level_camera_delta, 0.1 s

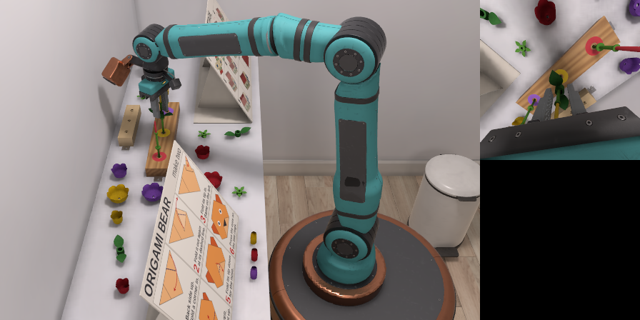R -235 930 1240, 0 100 0, -51 0 -86, 29. Base. Camera 1048, 0 67 74, 100 0 0

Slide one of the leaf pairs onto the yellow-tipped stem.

R500500500500500500501 B500500500
